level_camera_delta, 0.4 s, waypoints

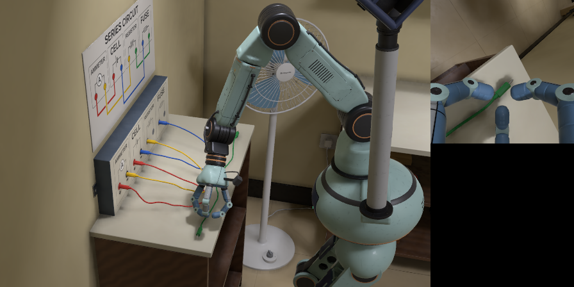R 2 1074 1290, -13 79 -60, -93 -30 -20, 24, tips 0 -20 133, 17 10 133, -18 10 133. Base. Camera 1122, 1 54 84, 100 -2 0

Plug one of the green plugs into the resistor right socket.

R481542495500501500500t500500500i499499500m500500500 B500500500
